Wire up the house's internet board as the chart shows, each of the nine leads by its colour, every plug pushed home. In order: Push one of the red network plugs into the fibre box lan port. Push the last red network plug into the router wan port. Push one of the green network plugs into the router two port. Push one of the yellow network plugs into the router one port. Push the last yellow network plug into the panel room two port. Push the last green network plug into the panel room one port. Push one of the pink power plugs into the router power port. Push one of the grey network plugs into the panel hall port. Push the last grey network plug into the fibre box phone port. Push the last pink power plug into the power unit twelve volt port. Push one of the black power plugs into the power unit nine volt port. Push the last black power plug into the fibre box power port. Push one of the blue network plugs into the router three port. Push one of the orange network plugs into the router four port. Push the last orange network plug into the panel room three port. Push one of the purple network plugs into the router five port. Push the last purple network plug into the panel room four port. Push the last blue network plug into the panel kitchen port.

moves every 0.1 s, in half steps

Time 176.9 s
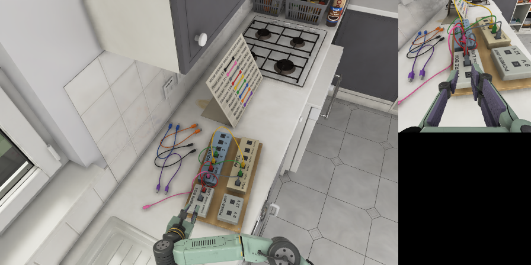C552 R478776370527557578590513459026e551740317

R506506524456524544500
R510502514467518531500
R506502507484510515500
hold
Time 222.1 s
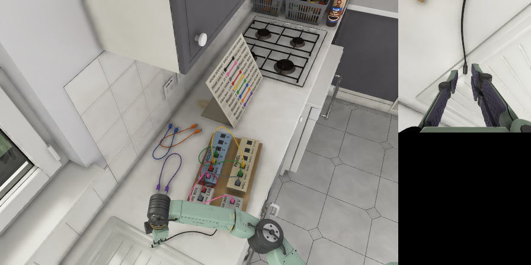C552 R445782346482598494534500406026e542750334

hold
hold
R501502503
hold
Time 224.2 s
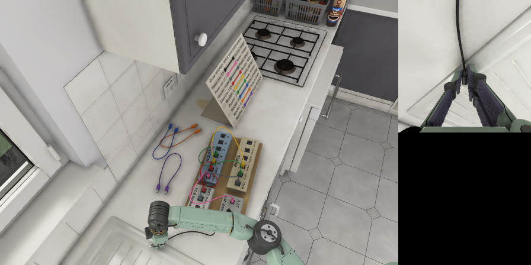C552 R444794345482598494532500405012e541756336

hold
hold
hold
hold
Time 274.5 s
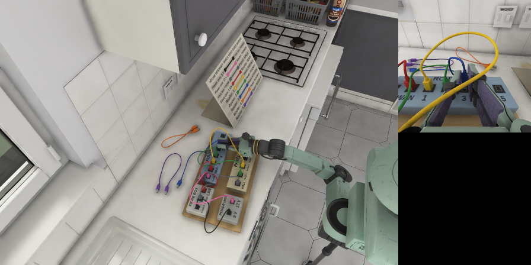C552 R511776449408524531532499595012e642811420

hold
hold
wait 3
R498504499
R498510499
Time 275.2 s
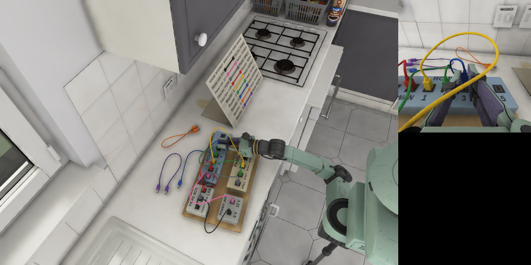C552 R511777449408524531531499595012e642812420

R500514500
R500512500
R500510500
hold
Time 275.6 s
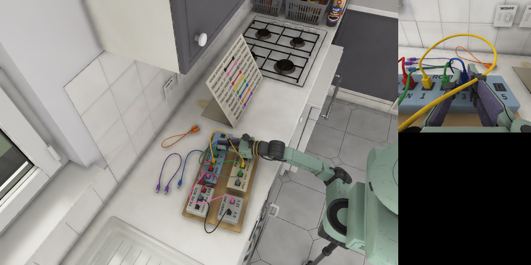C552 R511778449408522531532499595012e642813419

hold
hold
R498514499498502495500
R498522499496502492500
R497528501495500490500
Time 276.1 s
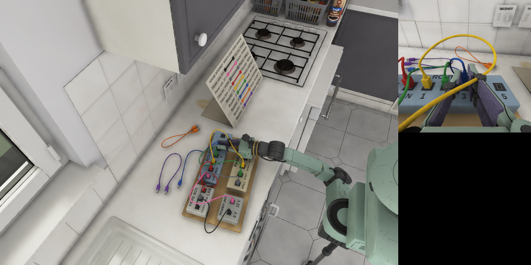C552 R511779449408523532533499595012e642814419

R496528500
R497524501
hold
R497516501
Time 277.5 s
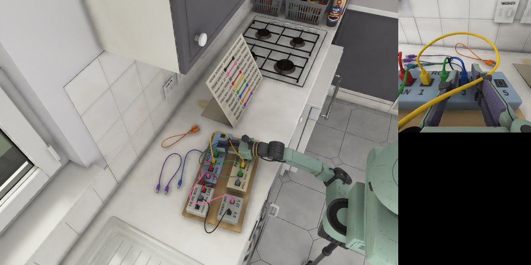C552 R511781449408525531532499595026e642814419

R508498496
R518496492
R536490490e533498486
R552488491e546494481
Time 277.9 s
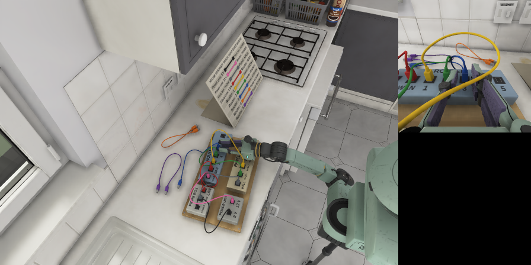C552 R515780447408525531532499595026e646814417

R568486506e557492472
R577484522e563488468
R582472526499500497500
R583460522498498493500
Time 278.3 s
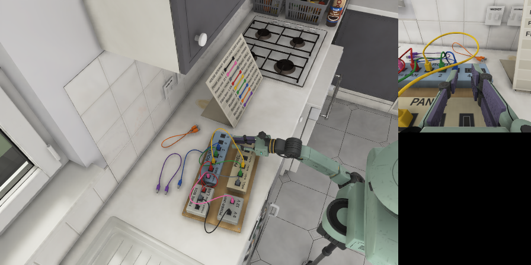C552 R530776450409525532532499595026e658811411

R564444513495494485500
R536434507493490478500
R510432497493488472500
R495436490492488469500
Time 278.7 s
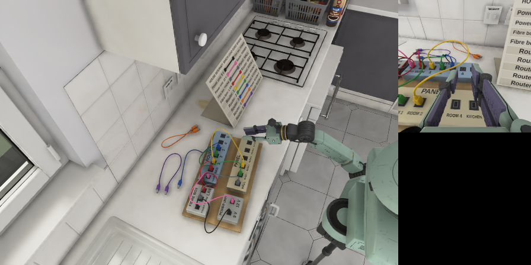C552 R540763452411539525526499596026e664792416

R488440485491490471500
R487448483493490474500
R487460484494492481500
R490472488496494488500
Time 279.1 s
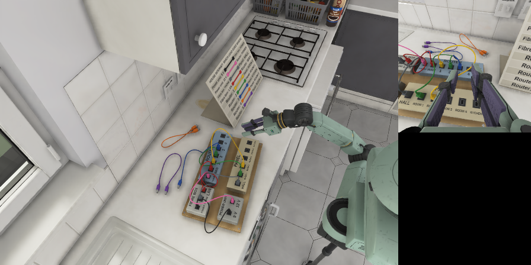C552 R537751448419556516519500598026e658771424

R496488494498498493500
hold
hold
hold
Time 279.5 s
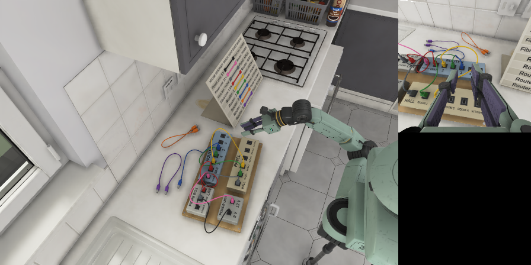C552 R537750447421559515518500598026e656767425

hold
B500499500
B501496500
B503490500
B504483500
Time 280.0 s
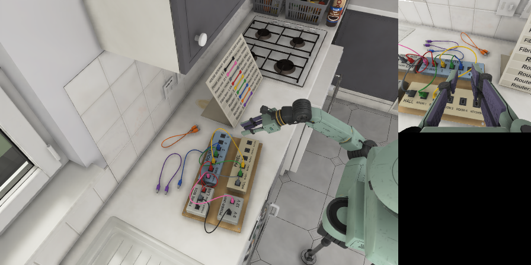C552 R537750449421559515518500598026e657767426

B506477500
B508471500
B509466500
B509463500
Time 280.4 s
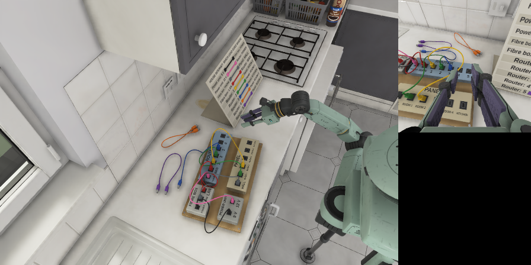C552 R538750461421559515518500598026e658767438

B510460500
B511459500
B511459500
B510461500
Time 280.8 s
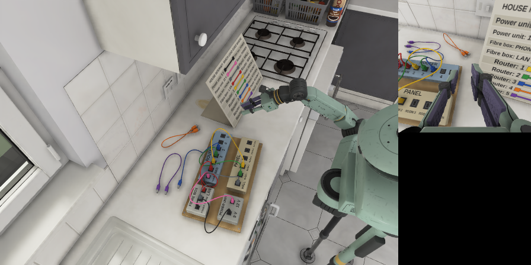C552 R539750479421559515518500598026e659767456

B509463500
B508467500
B507472500
B506477500
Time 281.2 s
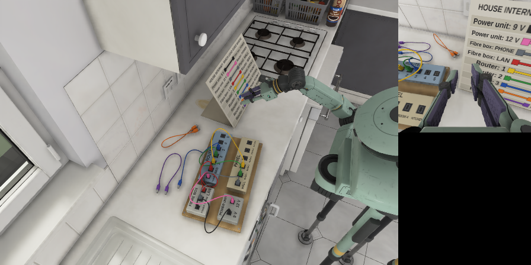C552 R541750494421559515518500598026e660767471

B504484500
B503490499
hold
hold
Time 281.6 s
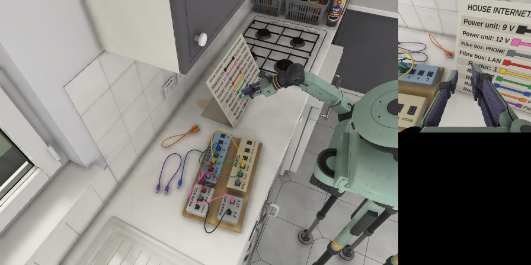C552 R541750499421559515518500598026e661768476

hold
hold
hold
R492500493501498498500
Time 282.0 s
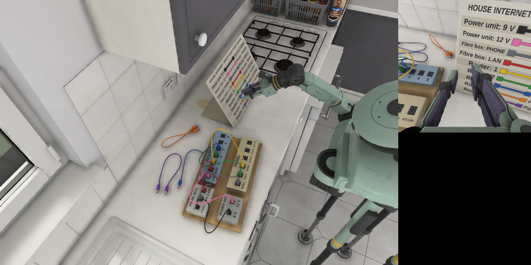C552 R541750499421559515518500598026e661767476

R483500483502496494500
R466500470502492488500
R451500461504490484500
R433502450506486479500
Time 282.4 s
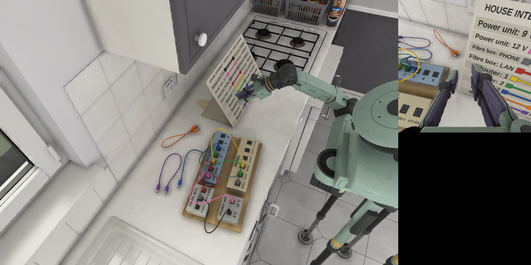C552 R533750492426566511512496599026e655761479

R424504446506482472500
R416506450507480470500
R418508463507480470500
R417516476508480471500
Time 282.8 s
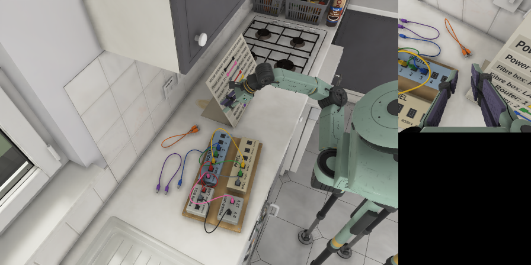C552 R515752483441581505496491600026e634746483

R417524489508482471500
R415540501508482473500
R411552506508480471500
R412564508508480471500
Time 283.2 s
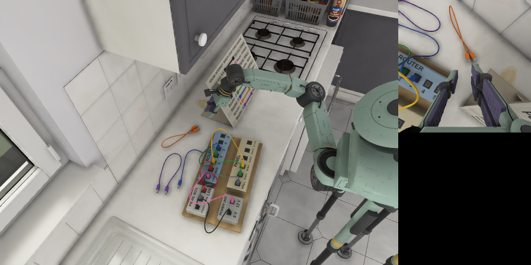C552 R496761483459591502479489597026e609739483

R416566508508482473500
R425570507508482473500
R430572504508482471500
R444566503507484475500
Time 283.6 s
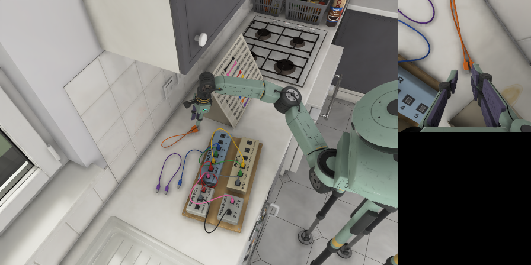C552 R481775484479598502464490593026e583740478

R455560501508486479500
R470546500505490487500
R481530499503494492500
R493514502
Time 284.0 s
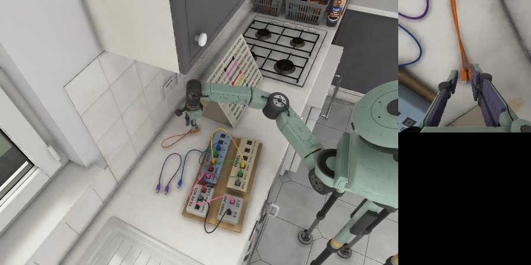C552 R475784484488599503457492590026e570743473

hold
hold
hold
R514506507500498494493
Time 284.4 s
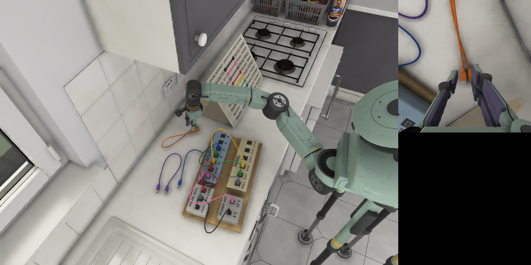C552 R475784484488599503457492590026e570743473

R530512517500498489500
R542516524499498485500
R548520526500496483500
R546528525499496485500
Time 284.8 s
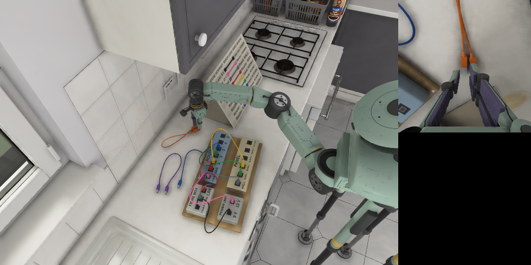C552 R484788489499600503454497589019e572744474

R540534523499496487500
R526536516499498491500
R509532505
R488520493
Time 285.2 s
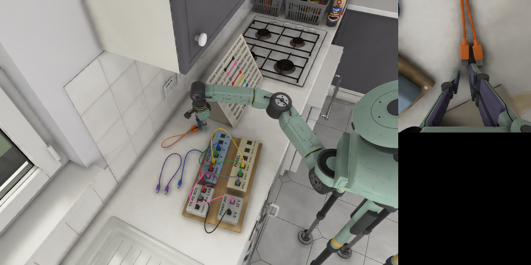C552 R489795492504600502453500588019e574747477

R473508486
R466500481
R468500482
R468500482
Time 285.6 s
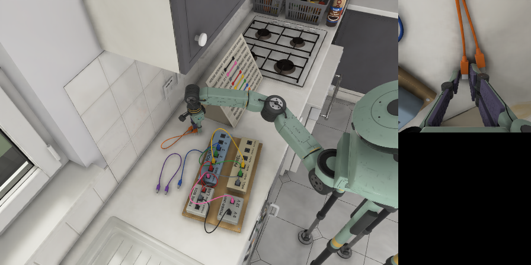C552 R482795488504600502453500588019e568747473

R470500483
R481500489
hold
R499498502500500500500
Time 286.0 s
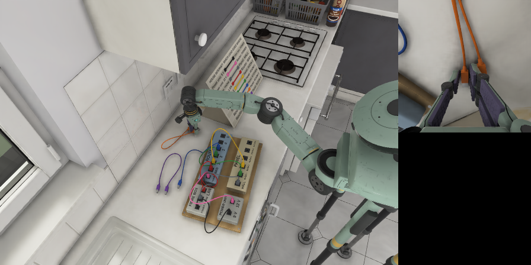C552 R478795486504600502453500588019e564748471

R500498500500500500481
R500500500
hold
hold
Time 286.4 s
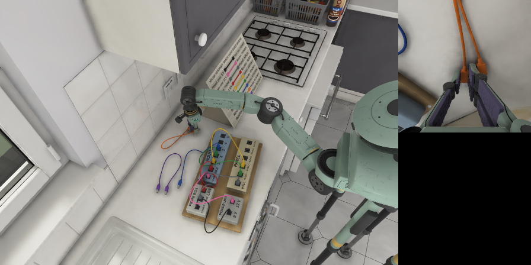C552 R478795486504600502453500588014e564748470

hold
hold
hold
hold
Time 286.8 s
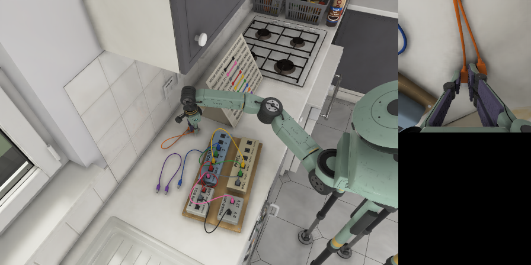C552 R478795486504600502453500588013e564748471

R507496498505494504500
R515490499510486508500
R522488498513482511500
R525488496515478512500
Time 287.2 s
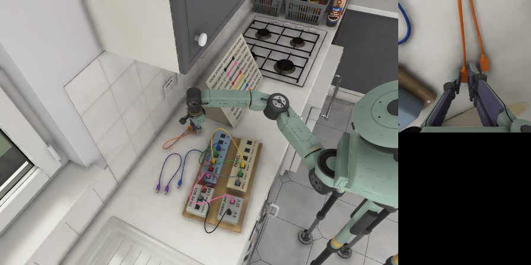C552 R482793486498599511444490582013e571746474

R527494497515478512500
R527498497514476514500
R527502497516476514500
R527504495516476514500
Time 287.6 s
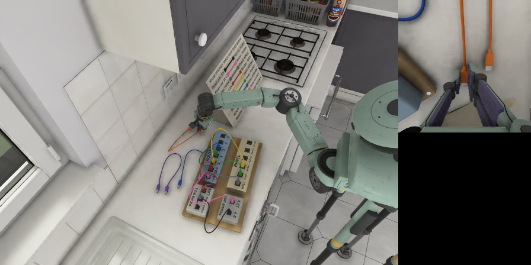C552 R488793485485596521433474569013e585743480

R524506494513480511500
R518506496510484508500
R511504498507490505500
hold
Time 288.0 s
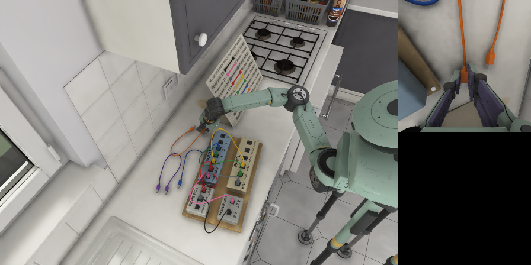C552 R491794484477594526428466560013e594743483

hold
hold
R500500500500500500514
hold
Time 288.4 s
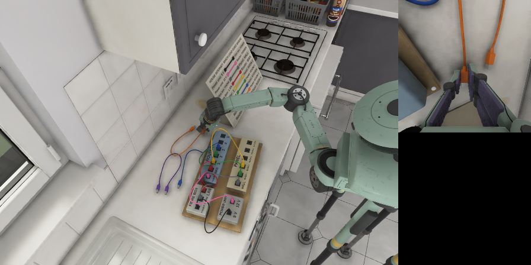C552 R491794484477594526428466560016e594743483

hold
hold
hold
hold
R503498499
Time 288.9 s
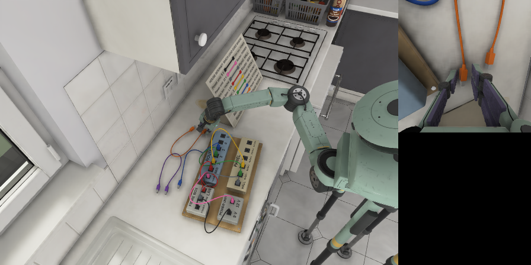C552 R491794484477594526428466560027e594743483

R505492498
R504480495500500496500
R499472491500500489500
R493472489498502482500
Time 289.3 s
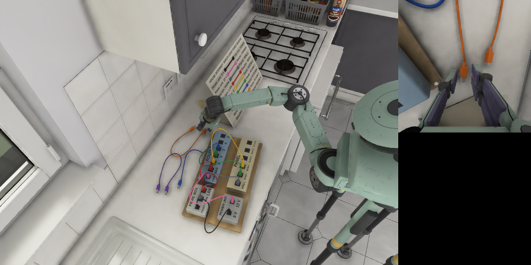C552 R491790483480595526427469560027e592741481

R491482490497504473500
R488488491497504467500
R484492490495502466500
R486492491497502469500
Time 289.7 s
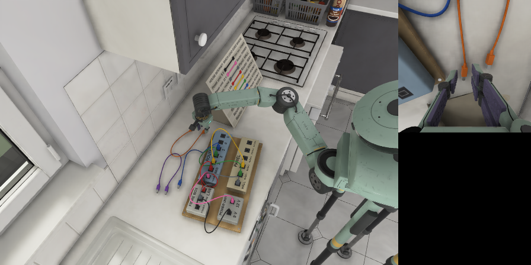C552 R489787481502597523423487563027e577738475

R488494491498504470500
R491496495499502478500
R495498496500502489500
hold
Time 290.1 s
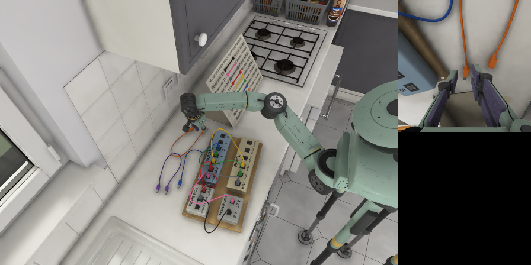C552 R487786480517596521423500564027e566738469

R500500500500500500500
hold
hold
R497516508500510500500
R497534514500520500500
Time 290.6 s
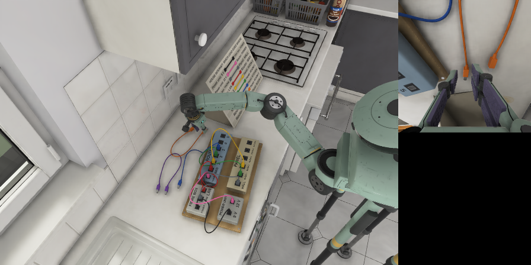C552 R487787480518596520425500566027e565739468

R501542513500516500500
R505538510500508500500
R504520506
hold
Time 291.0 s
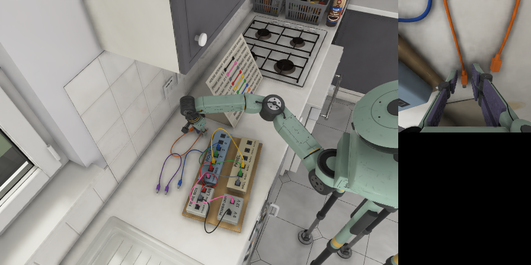C552 R487794482520596519430500572027e565742470

hold
R500502500500500500473
hold
hold
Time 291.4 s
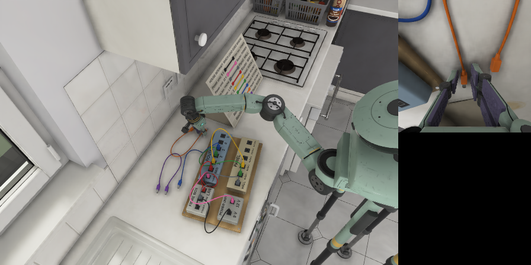C552 R487794482519596519430500572021e565742470

hold
hold
hold
hold
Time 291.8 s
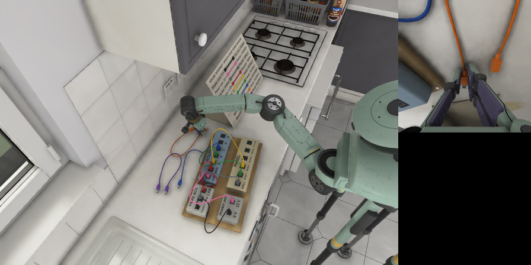C552 R487794482520596519430500572012e565742470

hold
hold
hold
R500490500
R500478500
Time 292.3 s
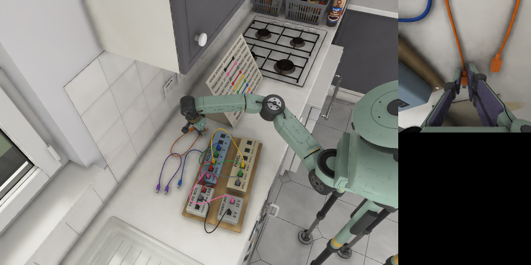C552 R487794482520596519430500572012e565742470

R500458500
R500444500499504504500
R502442501495514513500
R503454503492522521500
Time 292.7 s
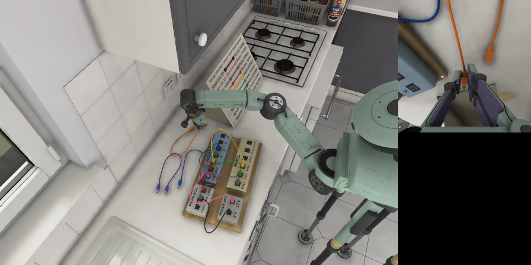C552 R487784482516597517433498575012e567738469

R504464506491526524500
R503474503491528524500
R503478503490528526500
R504480501490528526500
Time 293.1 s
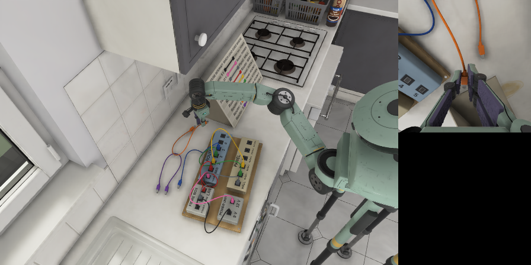C552 R488777483501600509450493587012e576736473

R506482502491526524500
R504484501489526524500
R503486503489526524500
R503486503490526526500
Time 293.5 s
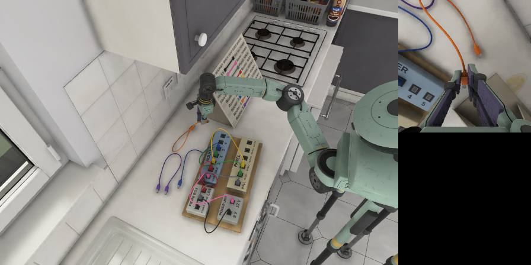C552 R489774484484599504470492595012e586736478

R504486501490528526500
R504486500490528526500e550516521
R504488501489526524500e549518518
R503490503489526524500
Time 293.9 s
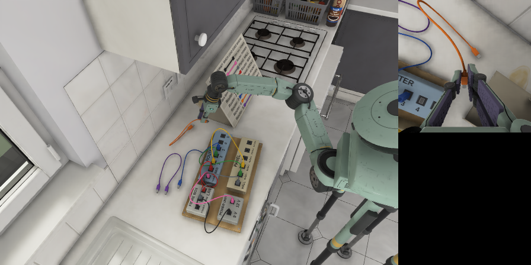C552 R490771484466594502491495599012e597739482

R504488501491526524500
R503490499492524523500
R503494499495514513500
hold
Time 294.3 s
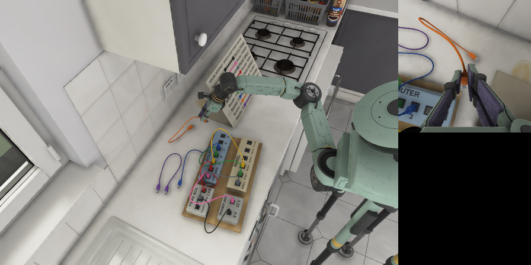C552 R490769484453588504508500600012e606740484

hold
hold
hold
hold
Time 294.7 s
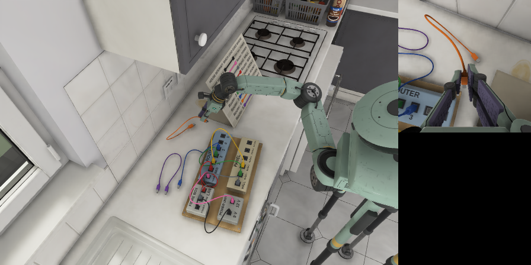C552 R490769484453588504508500600012e606740484

hold
hold
B499500500
B492500500
B478500500
